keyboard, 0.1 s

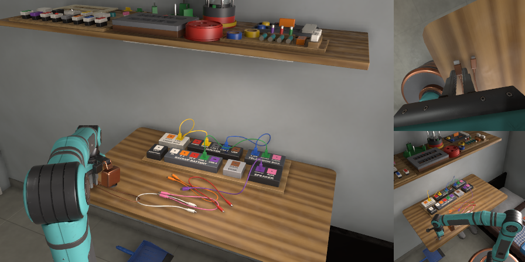R -413 833 1083, -9 99 5, 52 0 85, 15. Base. Camera 864, 0 48 88, 100 -1 0

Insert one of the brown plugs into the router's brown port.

> r2 x15
